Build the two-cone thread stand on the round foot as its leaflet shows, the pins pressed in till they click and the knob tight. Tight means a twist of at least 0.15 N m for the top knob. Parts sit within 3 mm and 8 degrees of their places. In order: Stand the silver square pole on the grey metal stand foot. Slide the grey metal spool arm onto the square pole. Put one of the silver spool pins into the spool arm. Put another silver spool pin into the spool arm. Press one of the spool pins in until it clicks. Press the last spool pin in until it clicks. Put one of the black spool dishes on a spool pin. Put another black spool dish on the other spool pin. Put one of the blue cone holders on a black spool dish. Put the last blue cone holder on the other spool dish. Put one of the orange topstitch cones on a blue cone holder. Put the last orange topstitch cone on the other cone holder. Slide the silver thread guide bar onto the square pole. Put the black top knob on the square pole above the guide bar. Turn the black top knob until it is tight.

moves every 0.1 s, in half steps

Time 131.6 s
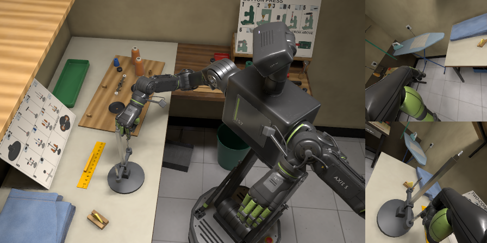C549 R454782471486597478448474419000t521544580i517546624m506543574r490540566l478539560e515777553 L560718363500600501579499561096t515512623i521394624m504394625r487393622l472396602e638705343

R501514498
R501512498
R500508500
R500502500
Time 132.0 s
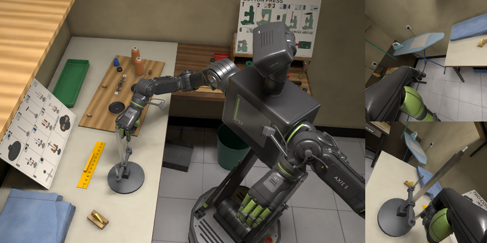C549 R454785471486597478448474419000t521544580i517546624m506543574r490540566l478539560e517779552 L560718363500600501579499561096t515512623i521394624m504394625r487393622l472396602e638705343

hold
hold
R503498499
R503496499
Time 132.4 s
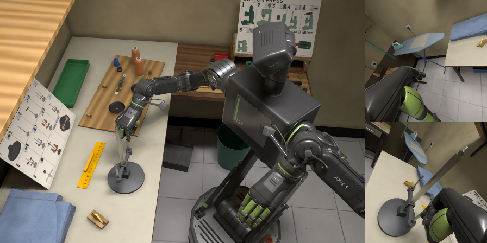C549 R454785471486597479448474419000t521544580i517546624m506543574r490540566l478539560e516779552 L560718363500600501579499561096t515512623i521394624m504394625r487393622l472396602e638705343

R503484499
R504470502
R504464502
R501464503
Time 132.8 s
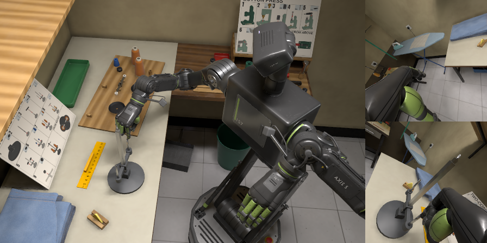C549 R455779471486597479448474419000t521544580i517546624m506543574r490540566l478539560e514777553 L560718363500600501579499561096t515512623i521394624m504394625r487393622l472396602e638705343

R501466503
R502468501
R502480501
R502492501
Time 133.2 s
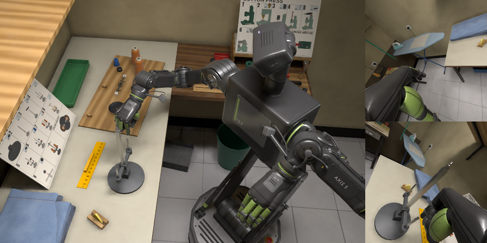C549 R455774471486597479448474419000t521544580i517546624m506543574r490540566l478539560e511774553 L560718363500600501579499561096t515512623i521394624m504394625r487393622l472396602e638705343

hold
hold
hold
R501500498501504498500
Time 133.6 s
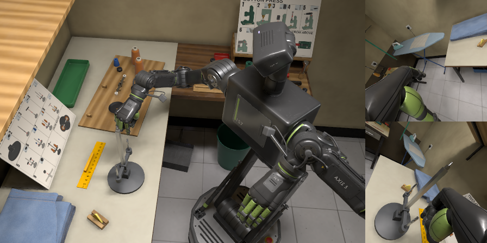C549 R455774471486597479448475419000t521544580i517546624m506543574r490540566l478539560e511774553 L560718363500600501579499561096t515512623i521394624m504394625r487393622l472396602e638705343

R501500498504510495500
R499498497507512494500
R500498496507512494500
R500498496505512494500
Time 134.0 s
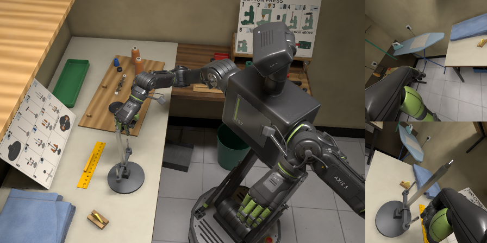C549 R455775470489598484440481423000t521544580i517546624m506543574r490540566l478539560e507772552 L560718363500600501579499561096t515512623i521394624m504394625r487393622l472396602e638705343

R501498498505512494500
R501498498507512494500
R501500498507512494500
R500500496505510494500
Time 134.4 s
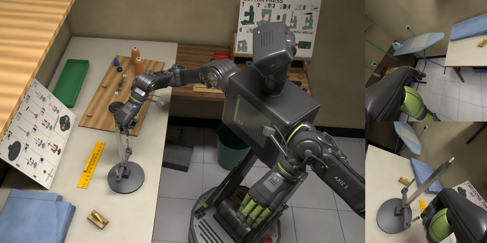C549 R454775470492599490432488428000t521544580i517546624m506543574r490540566l478539560e503770551 L560718363500600501579499561096t515512623i521394624m504394625r487393622l472396602e638705343

R500498496505512494500
R502498496507512494500
R501498498507512494500
R499500497505512494500
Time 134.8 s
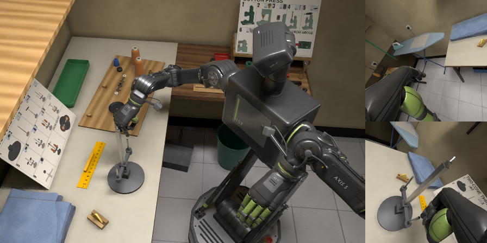C549 R454775469496600495426494433000t521544580i517546624m506543574r490540566l478539560e499768548 L560718363500600501579499561096t515512623i521394624m504394625r487393622l472396602e638705343

R499500497505512494500
R501498498506510496500
R501498498506508496500
R501498498503506497500
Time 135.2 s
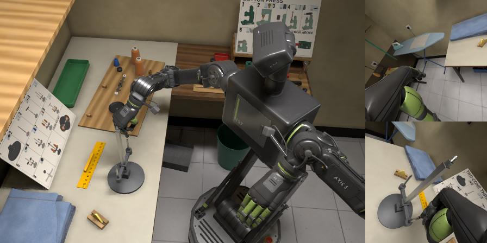C549 R454775469500600500420500440000t521544580i517546624m506543574r490540566l478539560e495767546 L560718363500600501579499561096t515512623i521394624m504394625r487393622l472396602e638705343

hold
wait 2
Rt500501502i499505501
Rt499499516i498519504
Rt497482538i497535505
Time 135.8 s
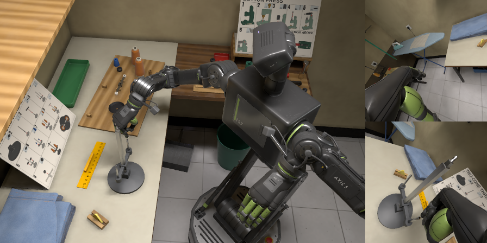C549 R454775469500600500420500440000t521544582i517548624m506543574r490540566l478539560e495767545 L560718363500600501579499561096t515512623i521394624m504394625r487393622l472396602e638705343

Rt495454540i497546501l501500500
Rt496450524i500541497
Rt497463505i500527495
Rt499484498
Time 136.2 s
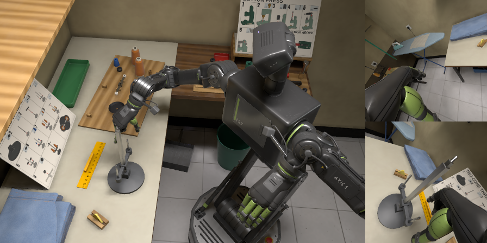C549 R454775469500600500420500440063t516494625i515600625m506543574r490540566l478539560e495767545 L560718363500600501579499561096t515512623i521394624m504394625r487393622l472396602e638705343

Rt499494498i500505498
Rt500498499
Rt500512501i500488501
R504502502t500516501i500482501
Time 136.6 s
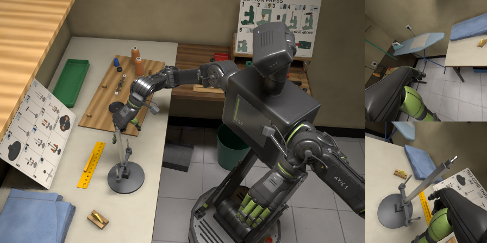C549 R454775469500600500420500440066t515492624i515601624m506543574r490540566l478539560e495767545 L560718363500600501579499561096t515512623i521394624m504394625r487393622l472396602e638705343

R503504503498500499500t500515501i500484501
R503504503t500512500i500486500
R502502501t500514500i500486500
R502500501t500513500i500488500
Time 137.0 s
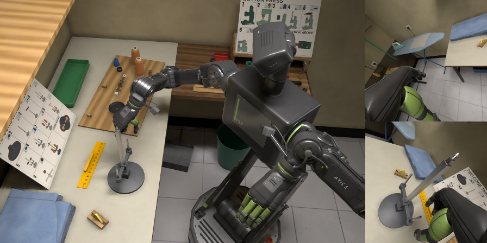C549 R454777469500600500420500440035t515511624i515579625m506543574r490540566l478539560e496767546 L560718363500600501579499561096t515512623i521394624m504394625r487393622l472396602e638705343

Rt500511500i500488500
Rt500509500i500490500
Rt500509500i500495500
Rt500499500i500499500
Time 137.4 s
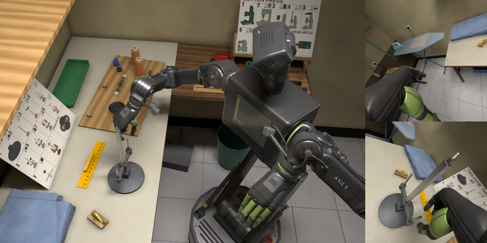C549 R454777469500600500420500440016t515524625i515567625m506543574r490540566l478539560e496767546 L560718363500600501579499561096t515512623i521394624m504394625r487393622l472396602e638705343

Rt500503499i500494499m500500499r500500499l501500499
Rt500506498i501490498m500500497r500500497l501500497
hold
R502506501t500499501i500502501m500501502r500500501l500500501
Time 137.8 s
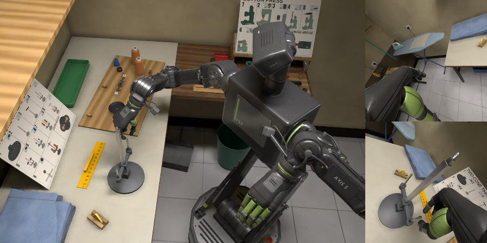C549 R454777469500600500420500440007t515529623i516559624m506543571r490540564l479539558e496767546 L560718363500600501579499561096t515512623i521394624m504394625r487393622l472396602e638705343

R502522501t500502500i500500501m500500502r500500501l500500501
R502532501502498501500t500498501i499503501m500500502r500500502l500500502
R501532503t500500501i499503500m500500501
R501524503
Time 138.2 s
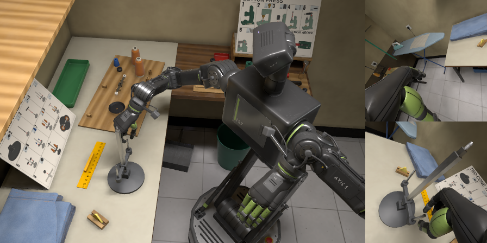C549 R454783469500600500421500439010t515528624i515563625m506543574r490540566l479539560e498769547 L560718363500600501579499561096t515512623i521394624m504394625r487393622l472396602e638705343

hold
R502500501
Rt500507500i500497501
hold
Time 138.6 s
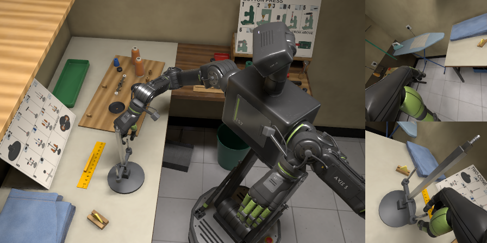C549 R454784469500600500421500439011t515528625i515564625m506544574r490540566l479539560e499770547 L560718363500600501579499561096t515512623i521394624m504394625r487393622l472396602e638705343

Rt500507499i501495500
Rt500506500i501493500
Rt500505500i501493500
Rt500504500i501494500
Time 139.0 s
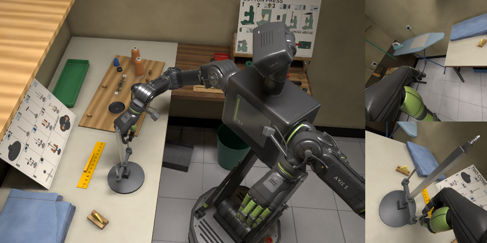C549 R454784469500600500421500439000t515537625i516558626m506543574r490540566l479539560e499770547 L560718363500600501579499561096t515512623i521394624m504394625r487393622l472396602e638705343

Rt500503499i500496499
Rt501507497i501492497m500500499r500500499l500500499
Rt501512495i502489495m500500497r500500497l501500497
Rt501513495i502488495
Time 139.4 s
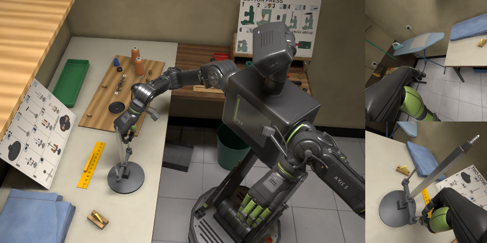C549 R454784469500600500421500439000t515538624i516555626m506544573r490540565l479539559e499770547 L560718363500600501579499561096t515512623i521394624m504394625r487393622l472396602e638705343

Rt501512496m500500497r500500497l501501497
Rt501510497i501490497m500500497r500500497l501501497
Rt501506498i501494498m500500497r500500497
Rt501505499i501495499m500500497r500500497l500500498
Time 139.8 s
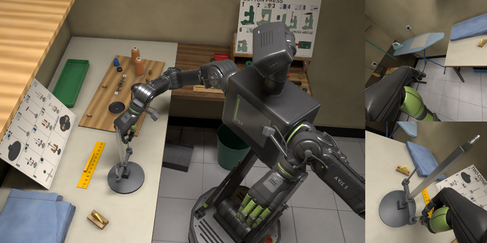C549 R454784469500600500421500439000t515538624i516556626m506544569r490540561l479540555e499770547 L560718363500600501579499561096t515512623i521394624m504394625r487393622l472396602e638705343

Rm500500497r500501498l500501499
Rt501504499i500496499r500501499
Rt500502499i500498499m500500501r500500501l500500501
Rt500499500i500501500m500500502
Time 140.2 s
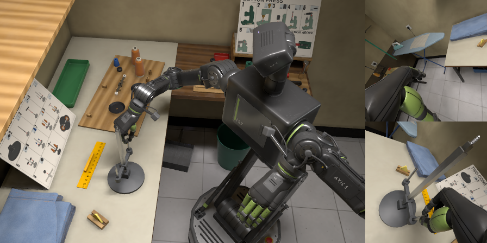C549 R454784469500600500421500439000t515537624i516556626m506544567r490541560l479541554e499770547 L560718363500600501579499561096t515512623i521394624m504394625r487393622l472396602e638705343

Rt500497500i500503500
Rt500496500i500505500
hold
Ri499503500m500500502r500500502l500500501
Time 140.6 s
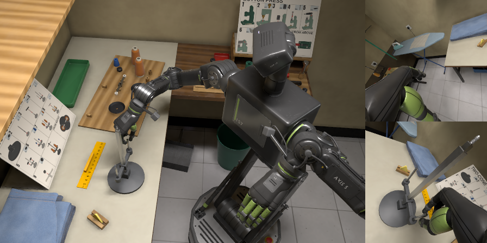C549 R454784469500600500421500439004t514534624i516560626m506544569r490540560l479540555e499770547 L560718363500600501579499561096t515512623i521394624m504394625r487393622l472396602e638705343

Rl501499503
Rm500500502r500500502
R501498503m500500502r500500502l500499503
R500498504m500500502r500500502
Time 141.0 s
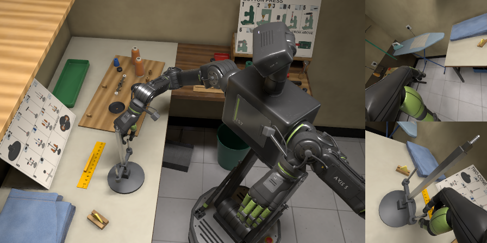C549 R454784469500600500421500439005t514533624i515562626m506544571r490540563l479539557e499770547 L560718363500600501579499561096t515512623i521394624m504394625r487393622l472396602e638705343

Rm500500502r500500502
Rm500500502r500500502l500500501
Rt501505500i501493500m500500502
hold
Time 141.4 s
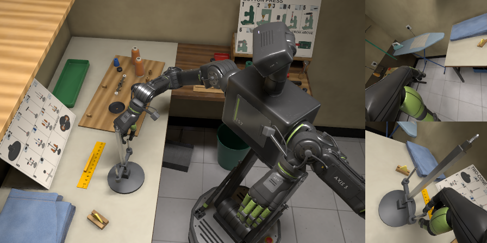C549 R454784469500600500421500439003t515534624i515560626m506544574r490540566l478539559e499770547 L560718363500600501579499561096t515512623i521394624m504394625r487393622l472396602e638705343

Rt500505500i501492499
Rt500501500
Rt500505498i501493498m500500499r500500499
Rt501508497i502492497m500500497r500500497l501500497
